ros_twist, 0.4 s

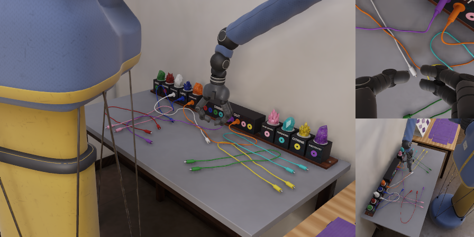R 539 -331 84, 1 5 -100, -3 -100 -5, 18, tips 0 -21 158, 15 19 160, -15 20 160. Base. Camera -837 -649 723, 86 30 -41, 34 -94 2

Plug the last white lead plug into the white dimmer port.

twist: {linear: {x: -0.063, y: 0.002, z: -0.049}, angular: {x: -0.12, y: 0.00, z: 1.25}}
gripper: {position: 0.018}
thumb: {thumb_x: 0.000, thumb_y: 0.000, thumb_z: 0.000}
index: {index_x: 0.000, index_y: 0.000, index_z: 0.000}
middle: {middle_x: 0.000, middle_y: 0.000, middle_z: 0.000}
cmd_vel: {linear: {x: 0.000, y: 0.000}, angular: {z: 0.000}}
